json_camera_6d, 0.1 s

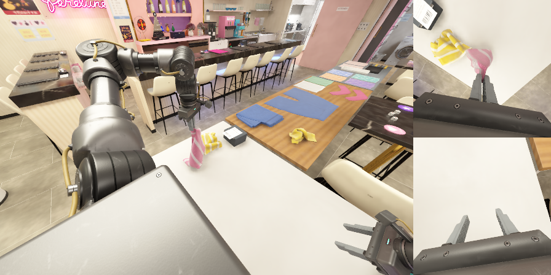R 431 307 426, -22 34 91, 75 -54 38, 60. L -69 -48 657, 3 73 68, -44 62 -65, 5. Base. Head 50 42. Camera 678, 0 -74 -67
{"right": {"position": [0.431, 0.307, 0.426], "rotation": [-0.625, -0.768, 0.139, 0.749, -0.541, 0.381], "gripper": 0.060}, "left": {"position": [-0.069, -0.048, 0.657], "rotation": [0.898, 0.282, -0.338, -0.440, 0.617, -0.652], "gripper": 0.005}, "base": [0.000, 0.000, 0.000], "head": [0.873, 0.734]}

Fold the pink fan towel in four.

{"right": {"position": [0.426, 0.313, 0.419], "rotation": [-0.590, -0.804, 0.071, 0.759, -0.522, 0.390], "gripper": 0.060}, "left": {"position": [-0.039, -0.056, 0.616], "rotation": [0.872, 0.294, -0.391, -0.486, 0.615, -0.621], "gripper": 0.006}, "base": [0.000, 0.000, 0.000], "head": [0.873, 0.734]}
